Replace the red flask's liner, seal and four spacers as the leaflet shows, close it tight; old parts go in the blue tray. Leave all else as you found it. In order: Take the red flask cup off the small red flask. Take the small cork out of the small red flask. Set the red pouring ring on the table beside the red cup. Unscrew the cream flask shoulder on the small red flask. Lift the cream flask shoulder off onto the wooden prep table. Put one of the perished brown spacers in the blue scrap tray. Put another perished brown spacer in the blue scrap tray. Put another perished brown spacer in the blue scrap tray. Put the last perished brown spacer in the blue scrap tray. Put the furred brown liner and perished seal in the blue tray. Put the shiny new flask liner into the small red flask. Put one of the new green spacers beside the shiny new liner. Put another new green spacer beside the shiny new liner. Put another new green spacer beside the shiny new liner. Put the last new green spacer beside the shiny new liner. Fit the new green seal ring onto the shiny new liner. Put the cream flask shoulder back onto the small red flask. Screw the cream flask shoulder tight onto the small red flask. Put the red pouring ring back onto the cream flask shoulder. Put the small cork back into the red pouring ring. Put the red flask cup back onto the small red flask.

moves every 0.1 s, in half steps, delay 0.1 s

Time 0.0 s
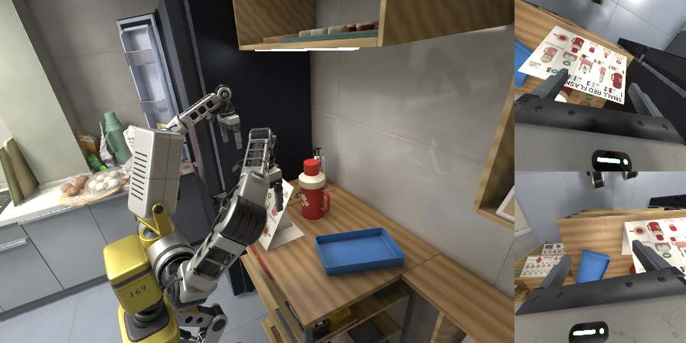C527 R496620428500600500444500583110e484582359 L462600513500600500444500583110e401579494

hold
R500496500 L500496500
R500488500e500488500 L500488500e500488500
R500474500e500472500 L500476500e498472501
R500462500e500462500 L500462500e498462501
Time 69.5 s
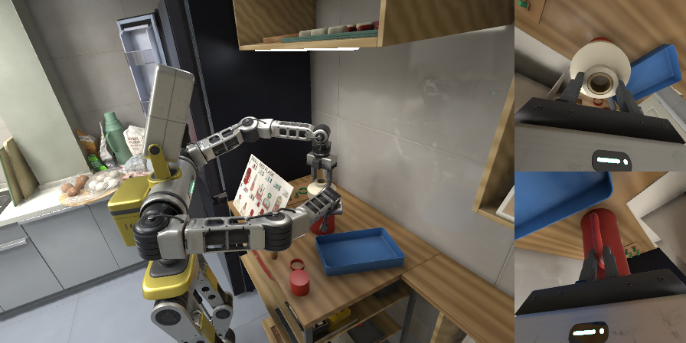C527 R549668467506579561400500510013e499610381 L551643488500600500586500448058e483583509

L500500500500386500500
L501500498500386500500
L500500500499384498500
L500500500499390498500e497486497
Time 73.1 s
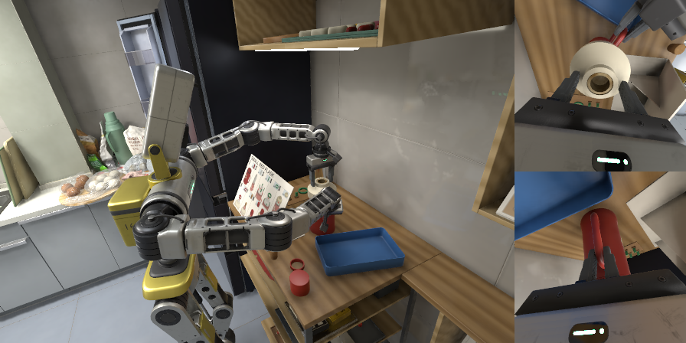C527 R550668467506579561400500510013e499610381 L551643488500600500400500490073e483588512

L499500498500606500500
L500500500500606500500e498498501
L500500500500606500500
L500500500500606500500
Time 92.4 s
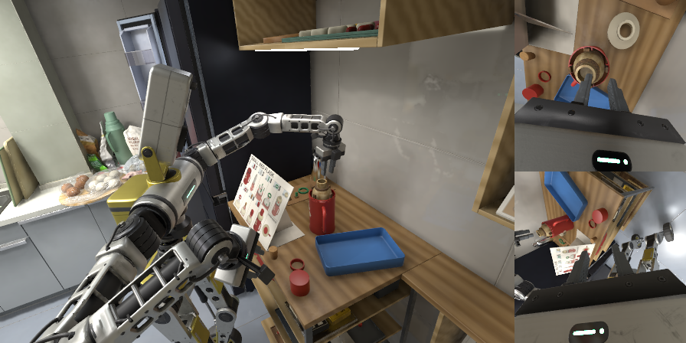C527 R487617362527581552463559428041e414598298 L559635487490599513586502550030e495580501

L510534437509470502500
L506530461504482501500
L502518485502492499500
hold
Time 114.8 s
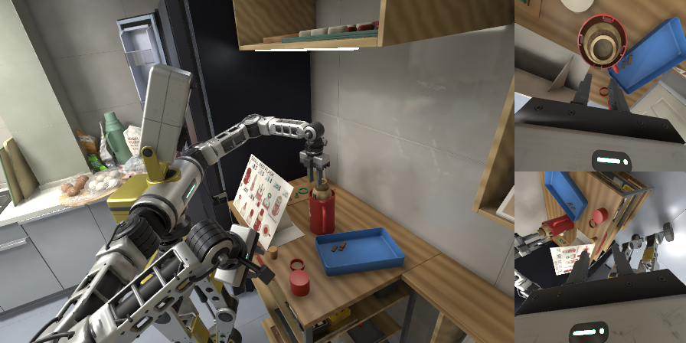C527 R487617362527581552463559428041e414597298 L542639480500600500563500422031e486586525

hold
hold
hold
L500518500
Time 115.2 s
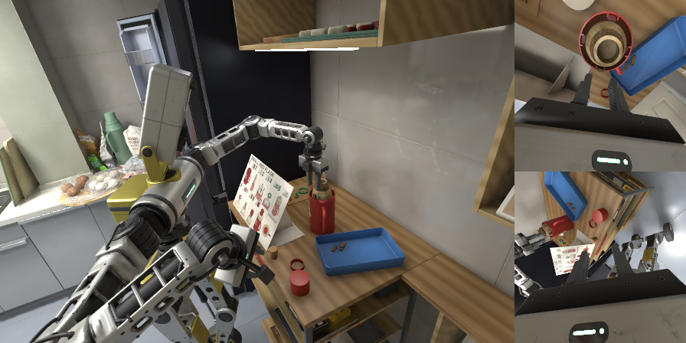C527 R487617362527581552463559428041e414597298 L542641480500600500563500423031e486586525

L500538500
L501546502
L500544500
L500536500
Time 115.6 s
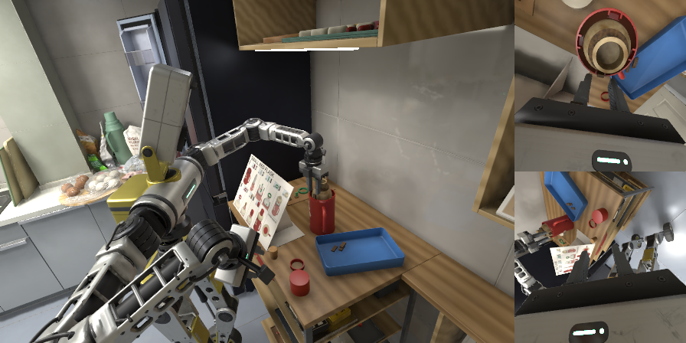C527 R487617362527581552463559428041e414597298 L542650480500600500563500423031e486590526

L500526500
L500512500e501498498
hold
hold
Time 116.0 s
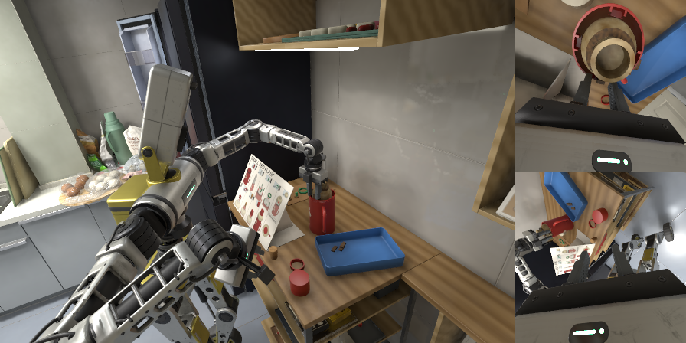C527 R487617362527581552463559428041e414598298 L542654480500600500563500423031e486591526

hold
L500500500500500500469
hold
hold
hold
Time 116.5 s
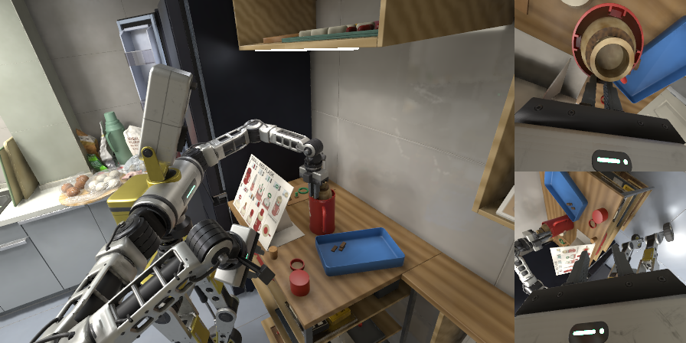C527 R487617362527581552463559428041e414598298 L542653480500600500563500423012e486591526

hold
hold
L500484500
L500468500
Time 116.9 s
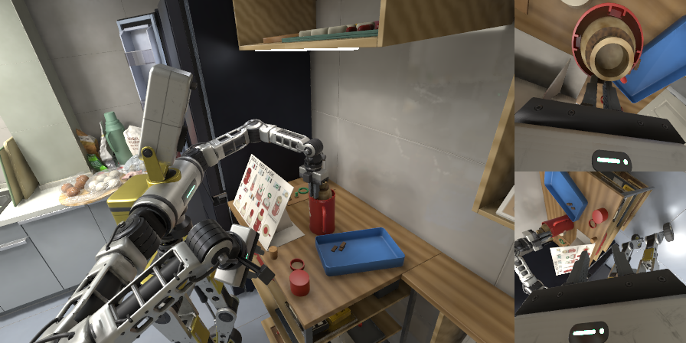C527 R487617362527581552463559428041e414598298 L542653480500600500563500423012e486590526

L500458500
L499456498
L503452479503498495500
L511454456510496489500
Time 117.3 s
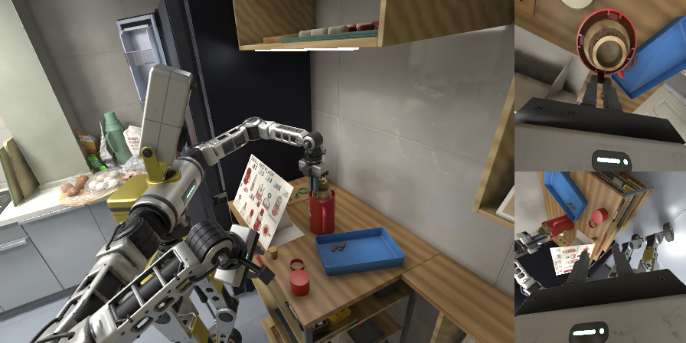C527 R487617362527581552463559428041e414598298 L542644479501600501564500423012e486586525

L533466437521492478500
L553486428531490467500
L556520431532490465500
L551552441531490467500
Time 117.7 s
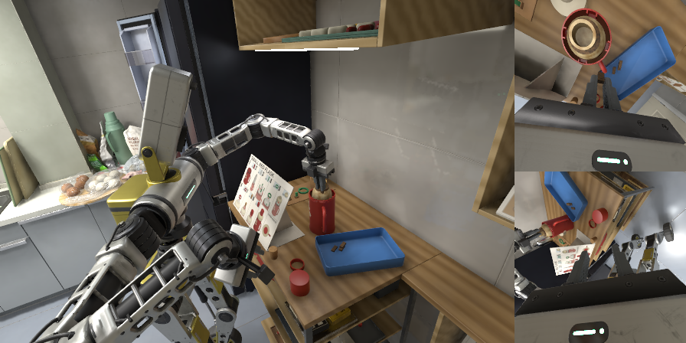C527 R487617362527581552463559428041e414598298 L550638465519596518568501427012e494582507

L538578455526490472500
L521592463521492478500
L509600471518496481500e518544437
L502602477515496486500e513548441
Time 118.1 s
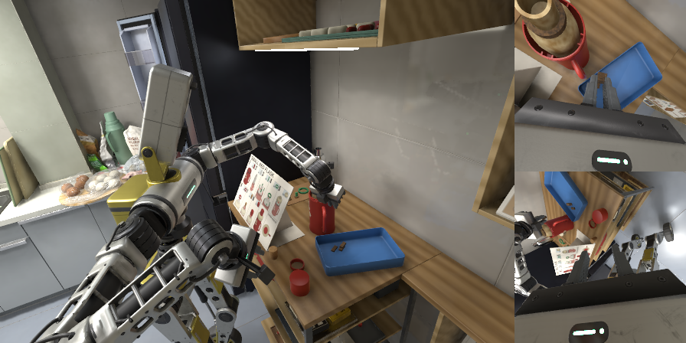C527 R487617362527581552463559428041e414597298 L557656456534586538573501432012e499590491

L499602482513496488500
L496602486511496489500
L495590491508498492500
L497578497505498495500
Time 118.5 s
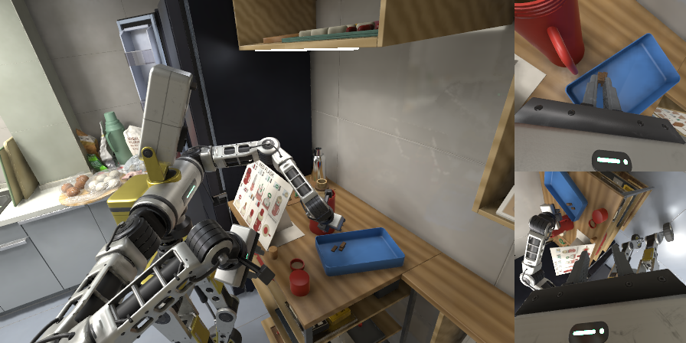C527 R487617362527581552463559428041e414598298 L556680452541578548575500434012e501603479

L498564501
L498552501
L500538500
L500526500
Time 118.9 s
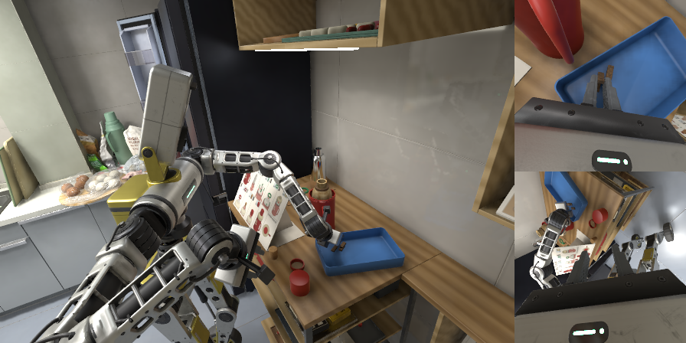C527 R487617362527581552463559428041e414598298 L556691452542577549576500435012e500611476

hold
L500502500
L500500500
hold
L500500500500500500516
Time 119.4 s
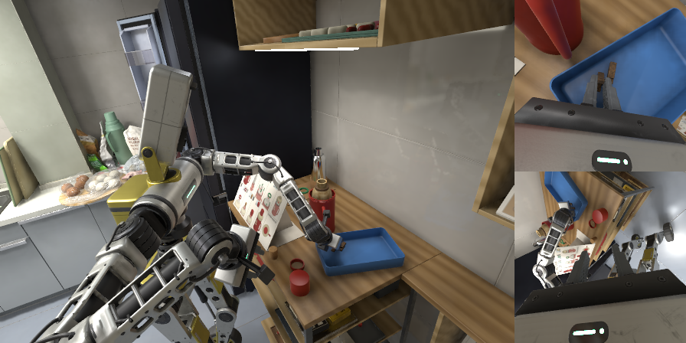C527 R487617362527581552463559428041e414598298 L556694452542577548576500435012e499612475

hold
hold
hold
hold
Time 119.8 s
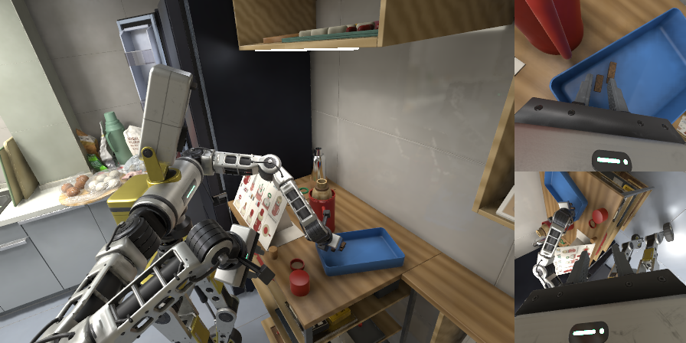C527 R487617362527581552463559428041e414598298 L556694452542577548576500435028e499612475

hold
L500482500
L500462500
L500450500
L498448501500500500534
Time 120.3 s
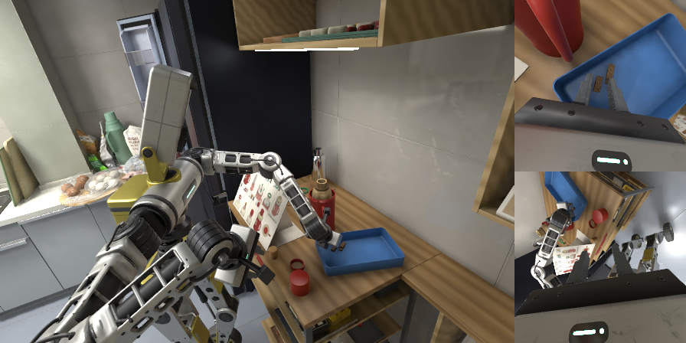C527 R487617362527581552463559428041e414598298 L556688452542577548576500435028e500608478

L500440500496500499500
L499432498491498498500
L500418500483496498500
L498406501475496498500e493434560
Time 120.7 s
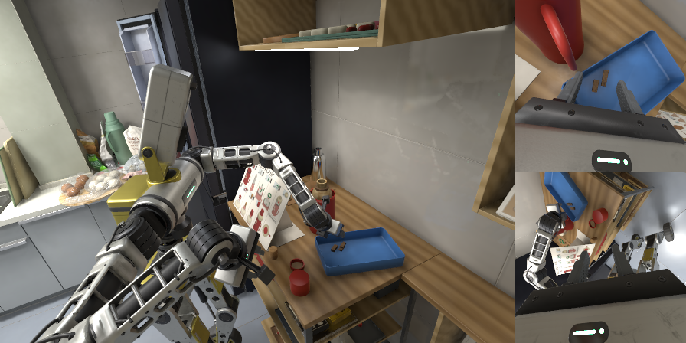C527 R487617362527581552463559428041e414598298 L556671451542580543576494436062e501597485

L495400505467494499500e487432570
L494402510463492500500
L493406520457490501500
L492408531453488502500
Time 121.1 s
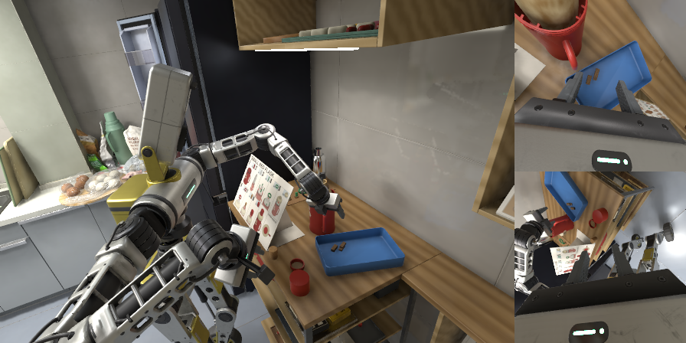C527 R487617362527581552463559428041e414597298 L555652453541588525579479443062e496585503

L489416544448488506500
L488426557444486509500
L489438569442484513500
L489450575441484518500
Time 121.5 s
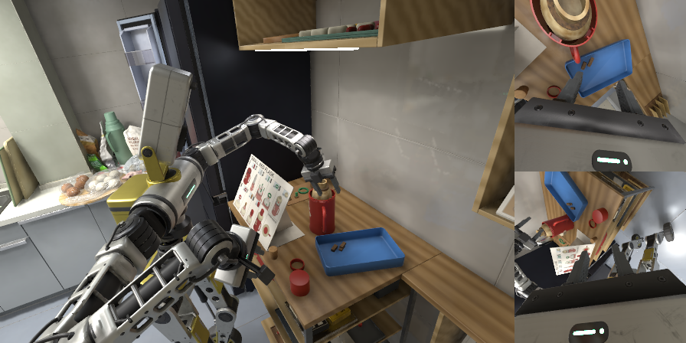C527 R487617362527581552463559428041e414597298 L552634464536593491585463464062e484585527

L491462581439486520500
L492470585440486524500
L495480584443486528500
L498486577444488531500
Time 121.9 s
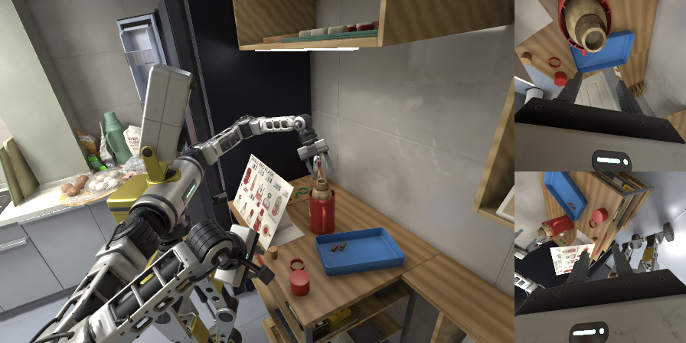C527 R487617362527581552463559428041e414597298 L550626482524585453594468491062e473592541

L501496566445490533500
L504504553449492534500
L505514526460496529500
L502522501473498522500
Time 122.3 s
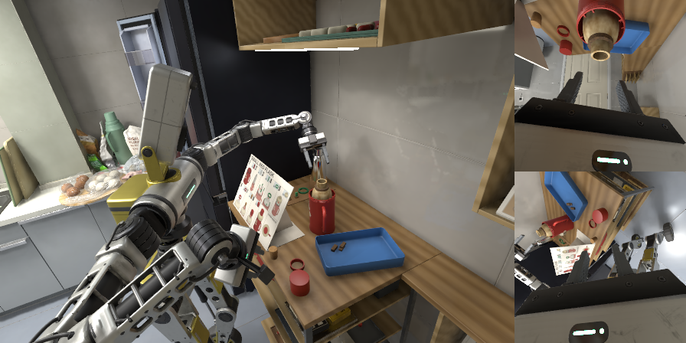C527 R487617362527581552463559428041e414597298 L551626496510564424599492506062e474599540

L501518496485498512500
hold
L500500500500500500500
hold
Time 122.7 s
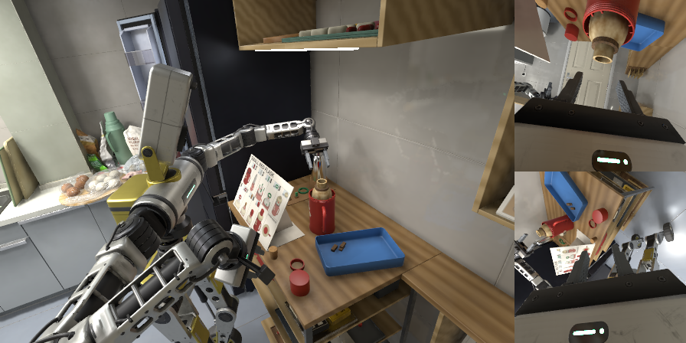C527 R487617362527581552463559428041e414597298 L551628495506557418600500507062e476601539

L501502498
L500516492
L500532484
L501542479
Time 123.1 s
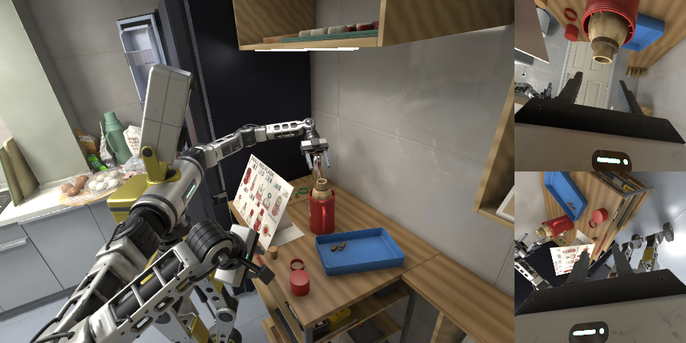C527 R487617362527581552463559428041e414597298 L551631494506557418600500507062e476602539

L502548475
L502544477
L501538479
L500528485e501504498
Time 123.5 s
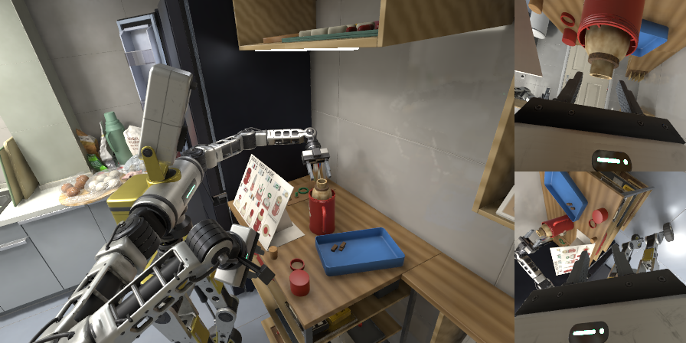C527 R487617362527581552463559428041e414597298 L551640489506557418600500507062e476605538

L502518491e501500498
L501508496e504498499
Le502500499
hold
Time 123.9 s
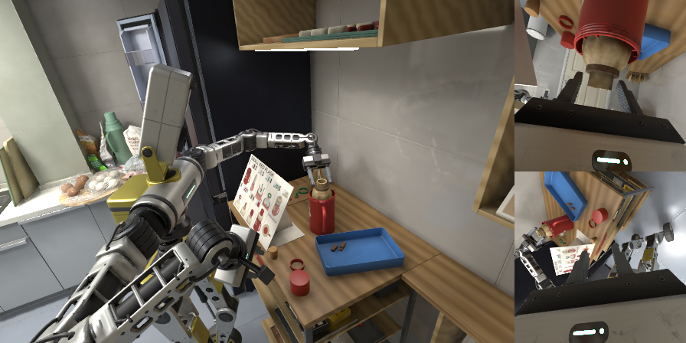C527 R487618362527581552463559428041e415598298 L552644487506557418600500507062e477605538

hold
hold
L500502500500500500460
L500500500500500500460
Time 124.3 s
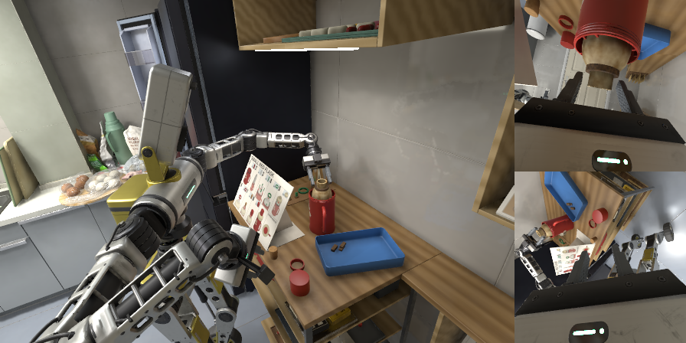C527 R487617362527581552463559428041e414598298 L552644487506557418600500507062e477605538

L500500500500500500460
L500500500500500500490
L500500500500500500490
L500500500500500500490
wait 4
L500478500
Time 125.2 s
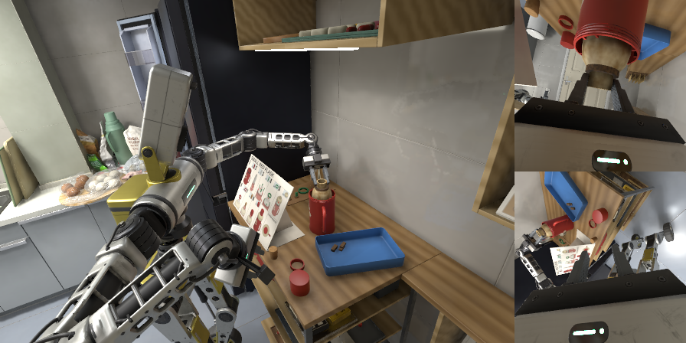C527 R487617362527581552463559428041e414598298 L552644487506557418600500507041e477605538

L500452500
L500428500
L499416498
L500412500
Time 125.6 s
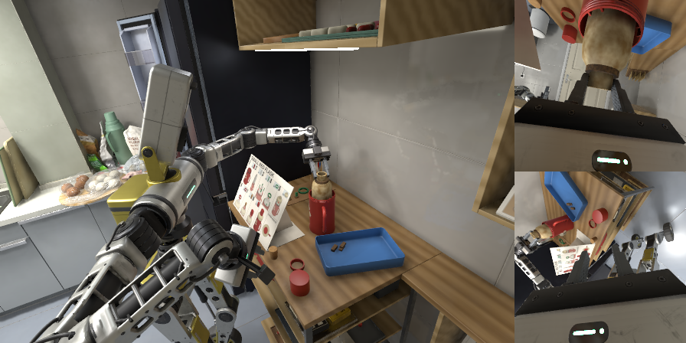C527 R487617362527581552463559428041e414598298 L552630487506558419600500507041e477601538

L500412500
L500412500
L499412498
L499414498
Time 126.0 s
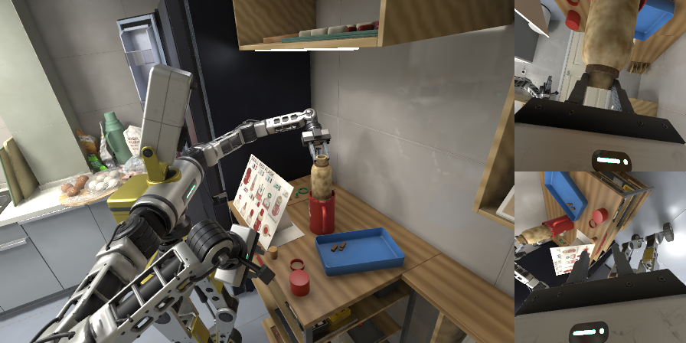C527 R487617362527581552463559428041e414598298 L551611487505558418600500507041e478594536

L501416498501502498500
L503424497505504488500
L504440491512508474500
L507478473525516454500
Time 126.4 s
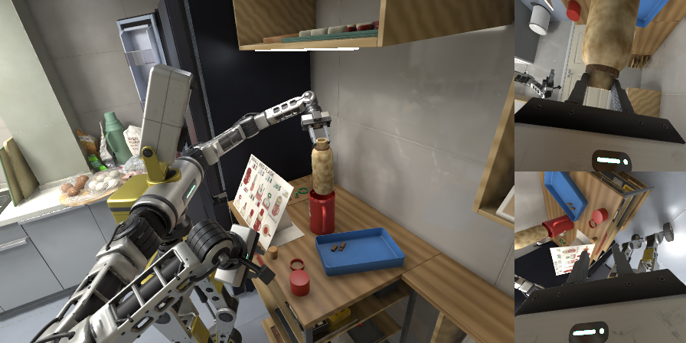C527 R487617362527581552463559428041e414598298 L552595485510563423599486502041e480586533

L512514453538522440500
L513542441543528437500e490494509
L510556435548532440500
L505566434552534445500
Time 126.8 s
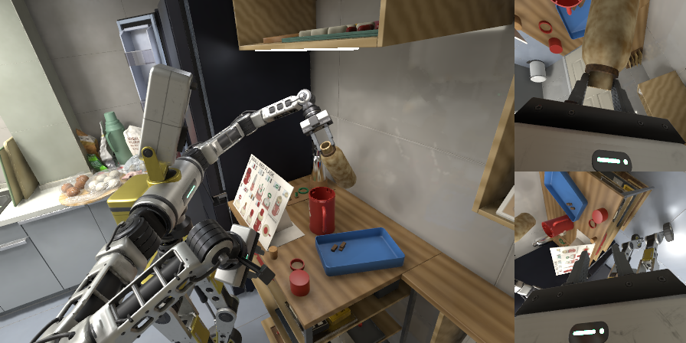C527 R487617362527581552463559428041e414598298 L555603474527576441583450474041e478585534

L503568433553536451500
L499572434555536456500
L497574435554534463500
L497578441553530467500
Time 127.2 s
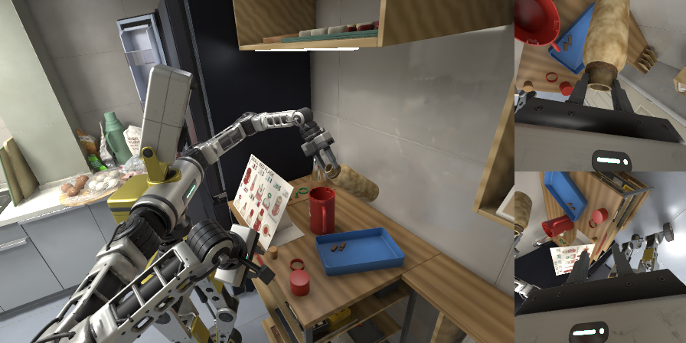C527 R487617362527581552463559428041e414598298 L555619459541584465551447433041e482584529

L493578444551530472500
L492578446548530477500e535494445
L493582450545528482500e537498438
L494584454541524485500e538506432
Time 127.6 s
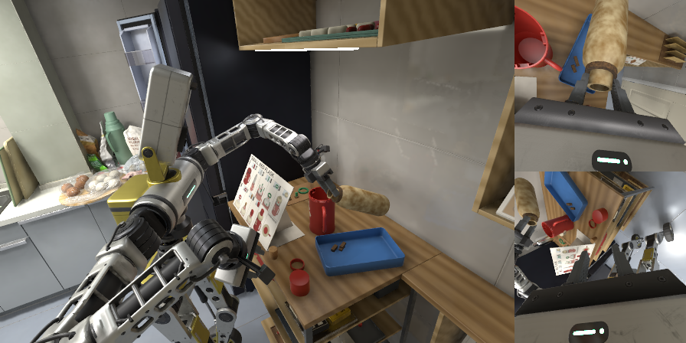C527 R487617362527581552463559428041e414597298 L554637447551585487526470408041e490583517

L493586456540522487500
L494588460537520490500
L494588462531516492500
L495590466519510495500
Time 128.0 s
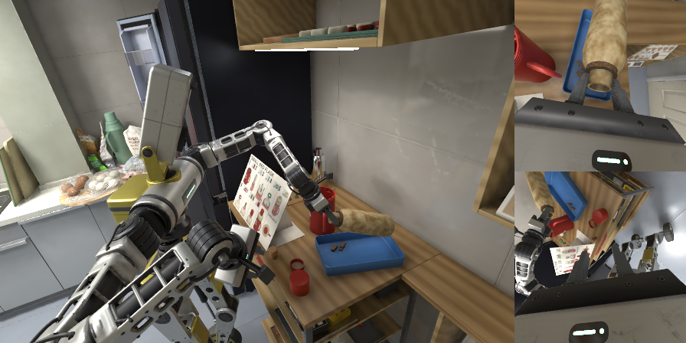C527 R487617362527581552463559428041e414597298 L552658438556583502510496401041e498589501

L496586470509506495500e516542450
L496568478
L496546486
L498522492
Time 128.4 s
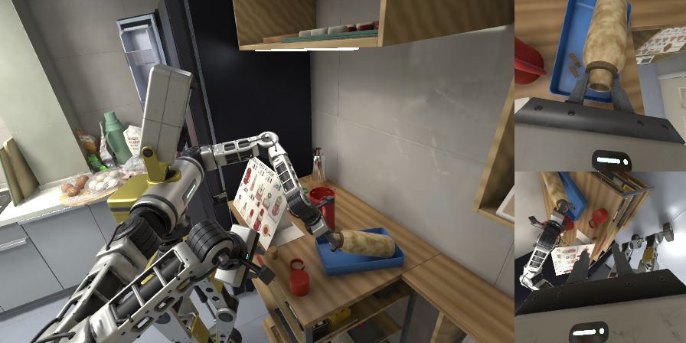C527 R487617362527581552463559428041e414598298 L551673433556582504507500400041e500597493

hold
L500498500
hold
L500500500
L500514500
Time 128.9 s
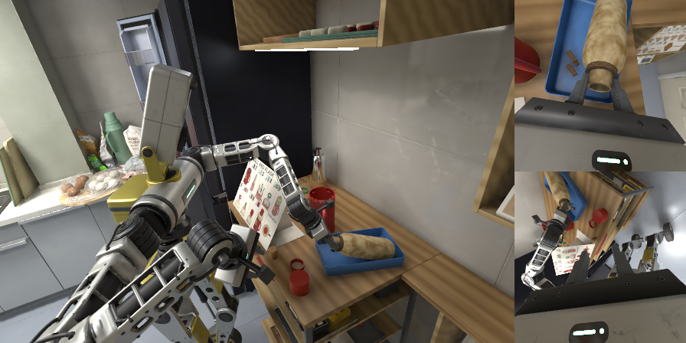C527 R487617362527581552463559428041e414598298 L552675432557582504507500400041e500598492

L500532500
L498548501
L499552502501500502500
L499550502501500502490
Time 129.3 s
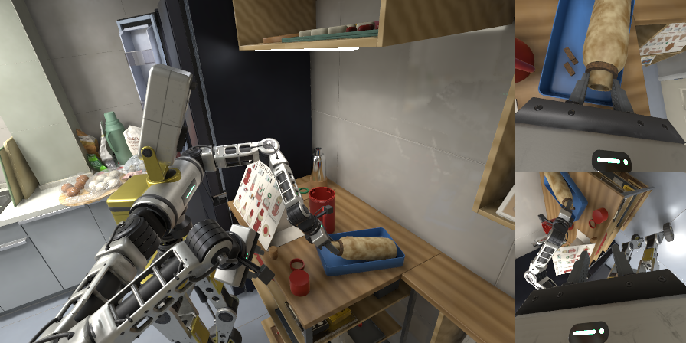C527 R487617362527581552463559428041e414598298 L552683432559581504507500400041e500604491

L498544501501500502490
L500534500501500502490e499514490
L500524500
hold
